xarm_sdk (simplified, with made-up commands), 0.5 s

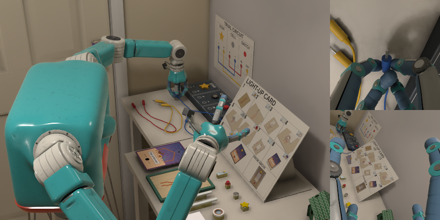R 438 -194 432, 32 94 -11, 94 -33 -12, 126, tips 0 -73 123, 72 0 123, 0 72 123, -72 0 123. L 367 708 37, 1 3 -100, 17 98 3, 0, tips 0 18 122, 13 0 124, 0 10 106, -9 0 122. Base. Camera 290 -1390 1159, 1 87 -50, 100 -2 -2
right.set_servo_cartesian([437.8, -194.1, 432.1, -133.6, -80.5, 24.5])
right.set_gripper_position(850)
right.move_thumb(0.0, -72.6, 123.2)
right.move_index(72.4, 0.0, 123.3)
right.move_middle(0.0, 72.4, 123.3)
right.move_ring(-72.4, 0.0, 123.3)
left.set_servo_cartesian([367.3, 707.8, 37.1, 178.1, 0.1, 170.2])
left.set_gripper_position(0)
left.move_thumb(0.0, 18.0, 122.2)
left.move_index(13.2, 0.0, 124.5)
left.move_middle(0.0, 10.3, 105.8)
left.move_ring(-8.9, 0.0, 121.8)
base.move(0.0, 0.0, 0.0)

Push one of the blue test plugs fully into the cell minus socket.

right.set_servo_cartesian([437.7, -194.1, 432.1, -133.8, -80.6, 24.6])
left.set_servo_cartesian([366.6, 709.7, 36.8, 178.1, 0.1, 170.2])
left.move_thumb(0.0, 15.0, 120.9)
left.move_index(10.9, 0.0, 123.8)
left.move_middle(0.0, 9.9, 106.0)
left.move_ring(-7.3, 0.0, 121.1)
